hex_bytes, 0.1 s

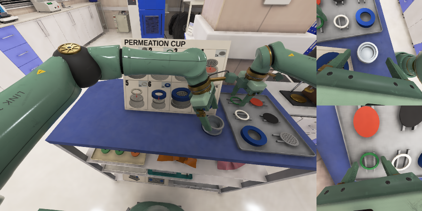R 392 381 395, -1 100 -1, 6 -1 -100, 67. L 200 334 252, 49 83 -27, -49 1 -87, 104. Base. Camera 1308, 0 74 67, 100 0 0

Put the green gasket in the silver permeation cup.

7F87FD80F8008008006497EB82A7F08328E880B0E0800800800
